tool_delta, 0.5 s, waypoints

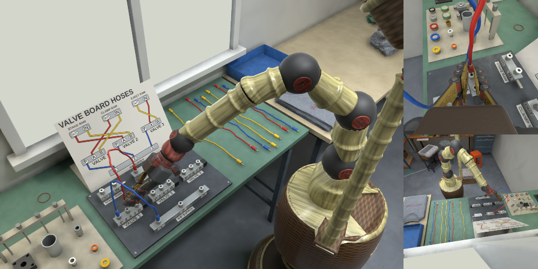R -252 940 670, -66 67 -34, -47 -1 88, 12. Base. Camera 1049, 0 69 72, 100 1 0

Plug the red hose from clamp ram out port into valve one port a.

R491501511500500500488 B500500500
